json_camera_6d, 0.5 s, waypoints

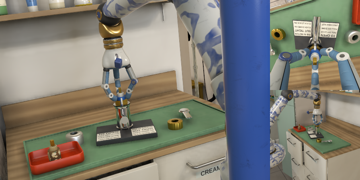R -46 15 1017, 12 96 24, -93 2 38, 29, tips 0 -23 146, 20 11 146, -18 11 145. Base. Camera 1278, -12 -96 -25
{"arm": {"position": [-0.046, 0.015, 1.017], "rotation": [-0.358, 0.273, -0.893, -0.926, 0.022, 0.377], "gripper": 0.029, "thumb": [0.000, -0.023, 0.146], "index": [0.020, 0.011, 0.146], "middle": [-0.018, 0.011, 0.145]}, "base": [0.000, 0.000, 0.000]}

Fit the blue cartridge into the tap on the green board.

{"arm": {"position": [-0.047, 0.004, 1.014], "rotation": [-0.359, 0.272, -0.893, -0.925, 0.024, 0.379], "gripper": 0.040, "thumb": [0.000, -0.030, 0.147], "index": [0.027, 0.015, 0.146], "middle": [-0.026, 0.016, 0.147]}, "base": [0.000, 0.000, 0.000]}
